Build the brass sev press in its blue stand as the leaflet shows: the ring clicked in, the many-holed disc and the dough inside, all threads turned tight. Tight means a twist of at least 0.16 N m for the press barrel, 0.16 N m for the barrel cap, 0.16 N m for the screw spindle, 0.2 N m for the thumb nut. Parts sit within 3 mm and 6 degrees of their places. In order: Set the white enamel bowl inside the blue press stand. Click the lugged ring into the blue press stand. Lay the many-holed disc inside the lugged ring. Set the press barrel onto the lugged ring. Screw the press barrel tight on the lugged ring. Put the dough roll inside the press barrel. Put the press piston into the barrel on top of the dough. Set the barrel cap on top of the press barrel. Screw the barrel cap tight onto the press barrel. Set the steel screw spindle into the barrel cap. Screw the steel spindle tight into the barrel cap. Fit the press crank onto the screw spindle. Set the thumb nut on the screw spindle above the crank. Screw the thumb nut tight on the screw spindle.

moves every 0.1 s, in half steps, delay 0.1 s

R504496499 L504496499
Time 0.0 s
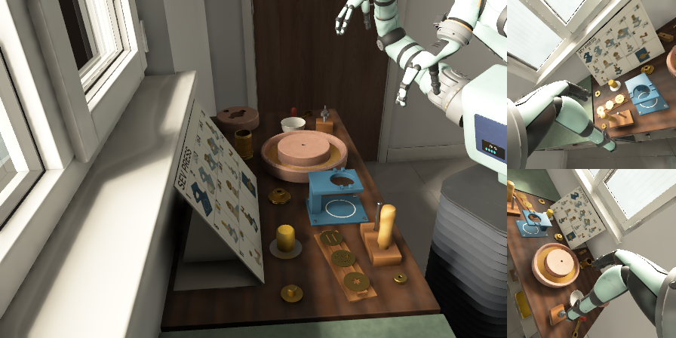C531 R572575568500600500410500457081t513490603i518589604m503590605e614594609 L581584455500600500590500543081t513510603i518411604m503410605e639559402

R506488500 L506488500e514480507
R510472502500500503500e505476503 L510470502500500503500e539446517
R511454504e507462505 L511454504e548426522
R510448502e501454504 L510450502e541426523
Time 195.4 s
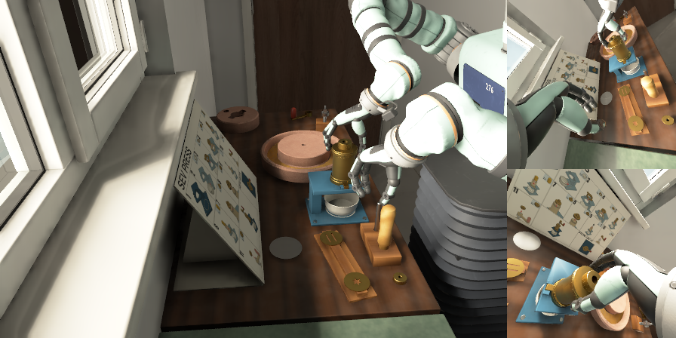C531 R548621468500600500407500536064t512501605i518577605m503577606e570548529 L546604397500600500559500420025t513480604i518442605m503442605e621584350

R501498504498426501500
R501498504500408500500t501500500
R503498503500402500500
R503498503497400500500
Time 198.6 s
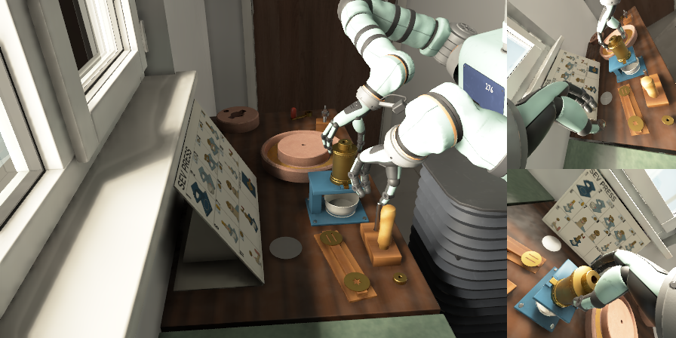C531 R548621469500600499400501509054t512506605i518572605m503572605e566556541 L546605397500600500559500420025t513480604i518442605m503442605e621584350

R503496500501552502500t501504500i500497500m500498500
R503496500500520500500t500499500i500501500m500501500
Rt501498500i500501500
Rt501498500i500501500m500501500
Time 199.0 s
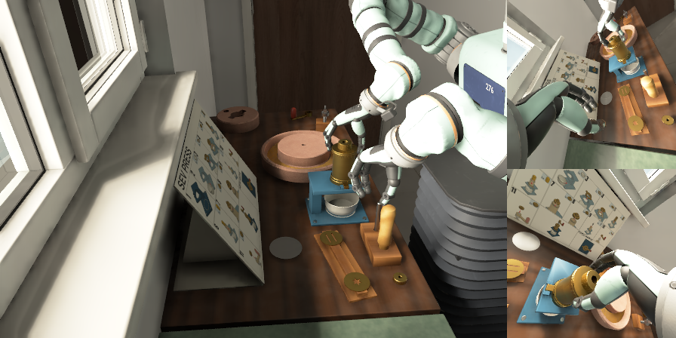C531 R548621469500600499409500541057t512505605i518574605m503574605e570548529 L546605397500600500559500420025t513480604i518442605m503442605e620584350

Rt501498500i500502500m500502500
Rt500497500i500503500m500503500
Rt500498500i500502500
Rt500499500i500502500m500502500
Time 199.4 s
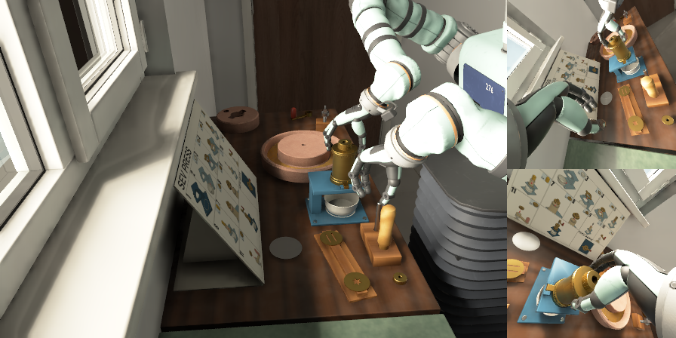C531 R548621468500600499409500541062t512502605i518577605m503576605e570548529 L546604397500600500560500420025t513480604i518442605m503442605e621584350

hold
hold
Rt500499500
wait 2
R501496502500474500500
R501498502500444500500e475538554
R503498503500422500500
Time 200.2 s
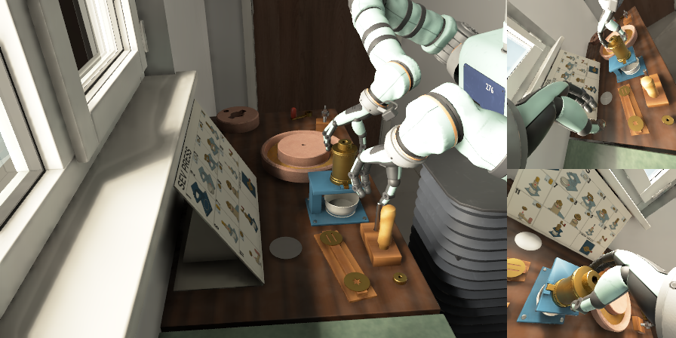C531 R548621468500600499406500533064t512501605i518578605m503577605e570549531 L546605397500600500559500420025t513480604i518442605m503442605e620584350

R501498504500408500500
R501498504498402501500
R503498503498400501500
R503498503498400501500
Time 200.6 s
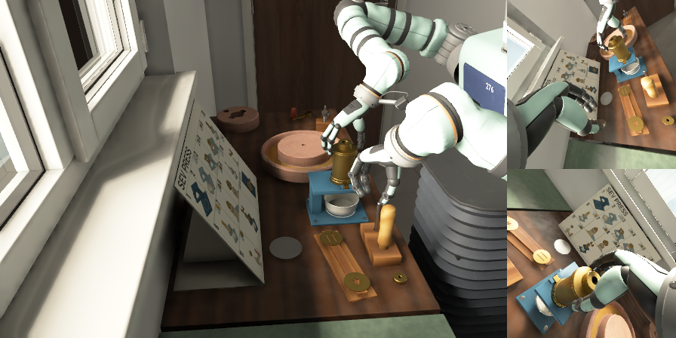C531 R548621469500600500405501469064t512501605i518578605m503577605e564563550 L546604398500600500560500420025t513480604i518442605m503442605e621584350

R503498503497400500500
R501498502499400498500e501566541
R500496503497400500500
R500498503497400500500
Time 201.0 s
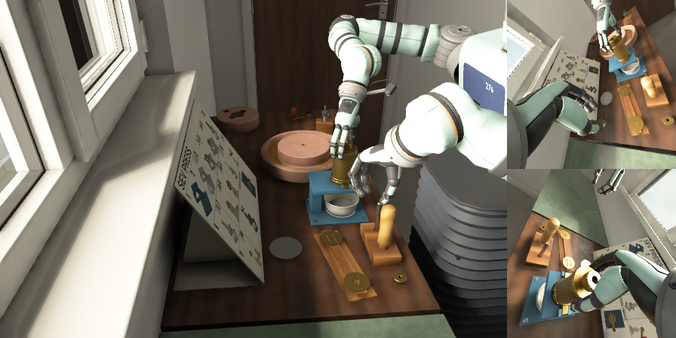C531 R548621469500600501452501412064t512501605i518578605m503577605e564577563 L546604397500600500560500420025t513480604i518442605m503442605e621584350

R500498500499400498500
R503498500499400498500
R503496500499400498500t500502500i500497500m500497500
R503496500500404500500t500505500i500495500m500495500
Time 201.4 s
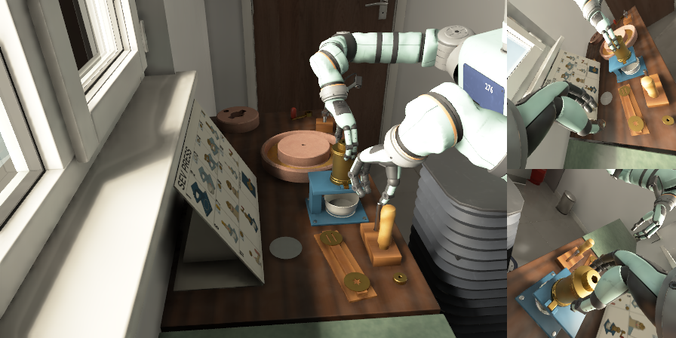C531 R548621469500600500526500403064t512501605i518578605m503577605e563587559 L546604397500600500560500420025t513480604i518442605m503442605e621584350

R503496500500414500500i500495500m500495500
R503496500500448500500t500504500i500495500m500495500
Rt501500500i500499500m501500500
Rt501516499i500490500m501496499
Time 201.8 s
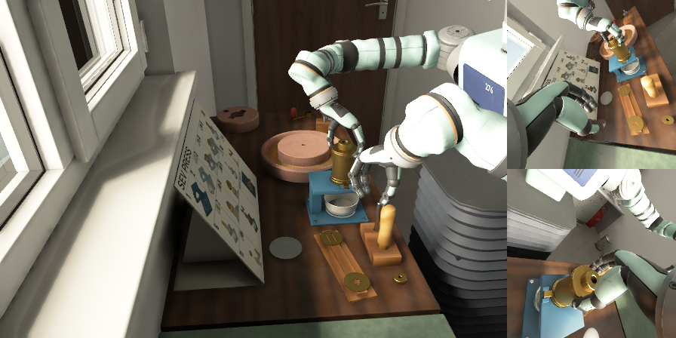C531 R548621469500600499575499434057t512504605i518574605m503573605e561588546 L546605397500600500559500420025t513480604i518442605m503442605e621584350

R502496506501504502500t502533495i499480498m501491499
R503498503500526500500t503541490i499473496m500486498
R503498503500552500500t503536492i499476497m500487498
R503498503500576500500t503534493
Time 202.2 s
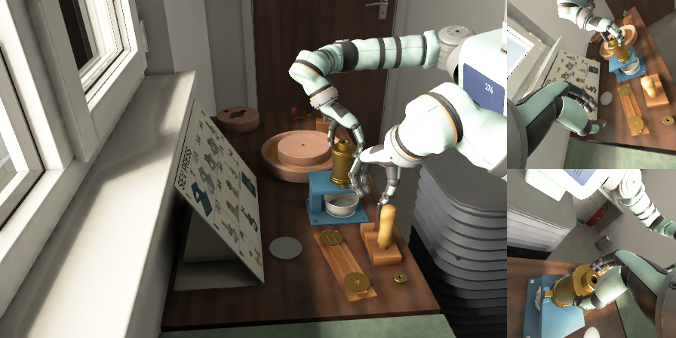C531 R548621469500600500570500429053t512507605i518572605m504572605e561589548 L546605397500600500559500420025t513480604i518442605m503442605e621584350

R503498503500594500500t503530494i499479497m500489498
R503498503500600500500t503526496i500482498m500491499
R503498503500600500500t503522497i500485499m500492499
R504498502497600500500t503517498i500488499m501494499
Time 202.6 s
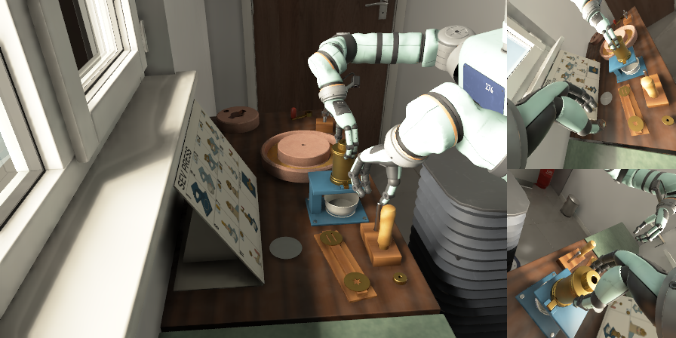C531 R548621469500600501512501401053t512507605i518572605m503572605e563585561 L546604397500600500560500420025t513480604i518442605m503442605e621584350

R504498502497600500500t502516498i499489499e505450503
R504498502500600500500m500494499
R503498500500600500500
R504496499500602500500
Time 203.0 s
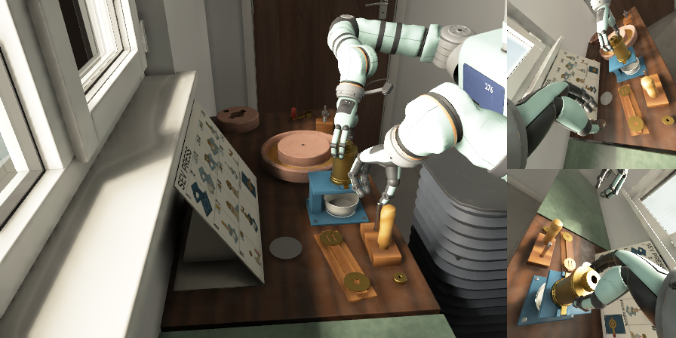C531 R548621469500600500441500419054t512506604i518573605m503572605e565573562 L546604397500600500559500420025t513480604i518442605m503442605e621584350

R504496499500602500500
R503498500501600502500t504516499
R501496502501600502500
R503496500501596502500t508516499
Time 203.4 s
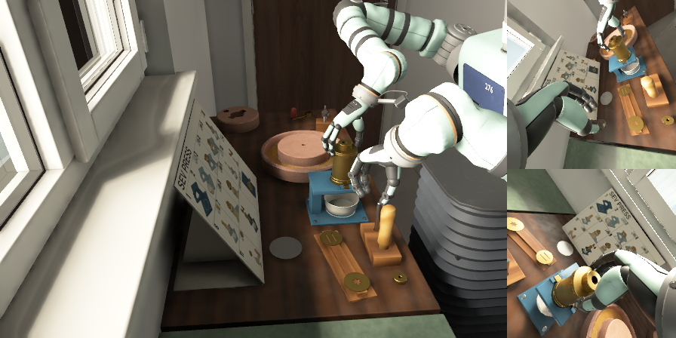C531 R548621469501600499402501482054t508506604i519572605m503572605e565559546 L546605397500600500559500420025t513480604i518442605m503442605e621584350

R501496502503588500500t509517499
R503496503503556500500
hold
R504496507
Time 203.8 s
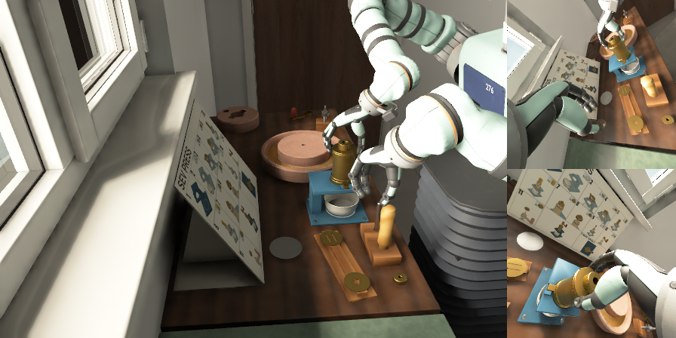C531 R548621468500600500408500538054t511506604i520571605m503573605e570548529 L546605397500600500559500420025t513480604i518442605m503442605e620584350

hold
Rt505513500i498492500m500494500
Rt501504500i499497500m500498500
Rt499500500i500501500m500501500
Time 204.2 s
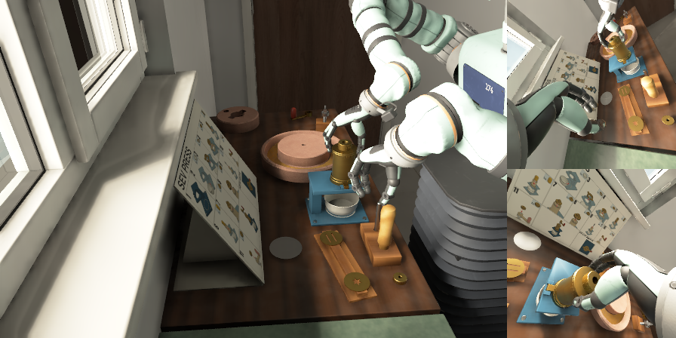C531 R548621468500600500408500539054t512506604i520572605m503573605e571548528 L546605397500600500559500420025t513480604i518442605m503442605e621584350

Rt499499500m500502500
Rt500498500i500501500m500502500
Rt500498500i500502500m500503500
Rt500494500i499505500m500505500
Rt501496500i498505500m500503500
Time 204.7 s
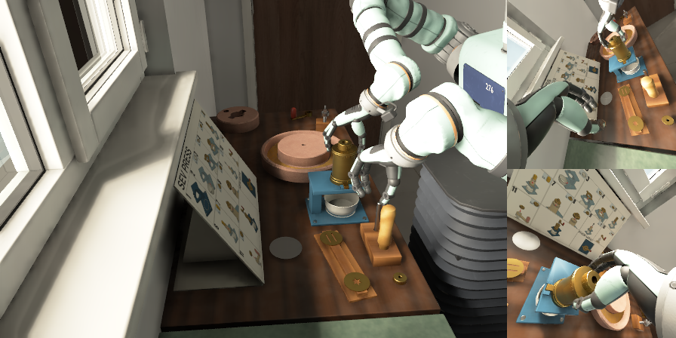C531 R548621469500600500408500540059t511504604i520575605m503576605e571548528 L546604397500600500559500420025t513480604i518442605m503442605e621584350

Ri498503500
hold
Rt501500500
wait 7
R503496503498480501500t500501500i499499500m500499500
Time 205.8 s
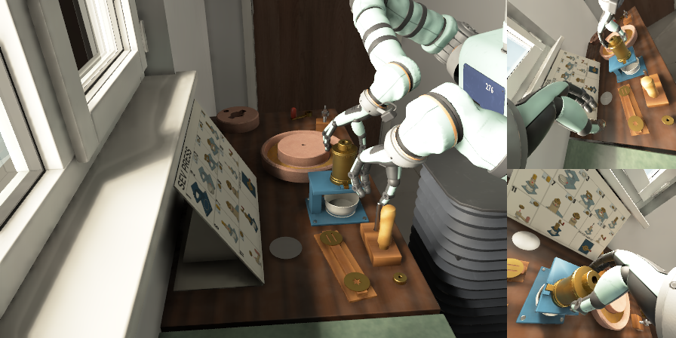C531 R548621469500600500408500540066t512500604i518579605m503579605e571548528 L546604397500600500559500420025t513480604i518442605m503442605e621584350

R503496503498456501500
R503498503500436500500
R503498503500426500500i500499500
R501498502499426498500e474568583
